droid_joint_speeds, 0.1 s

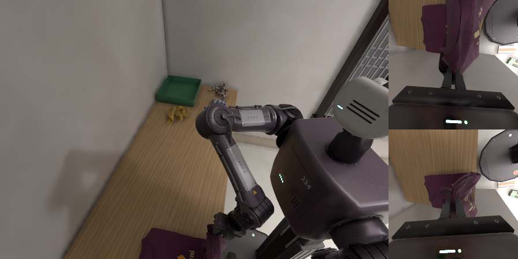R joints 108 -9 -119 117 -70 -10 143, 333 11 305, 32 -11 -94, -89 31 -34, 10. L joints -19 -9 1 134 0 -96 65, 398 200 306, 33 -11 -94, -89 30 -34, 7. Torso joints 939. Base. Camera 478 271 1145, -10 -70 -70, -99 12 2

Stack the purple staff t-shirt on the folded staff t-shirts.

[-0.15, -0.03, -0.18, -0.14, 0.11, -0.15, -0.10, 0.94, -0.03, -0.01, -0.01, -0.20, 0.02, 0.23, -0.03, 0.96, -0.001, 0.000, 0.000, 0.00]
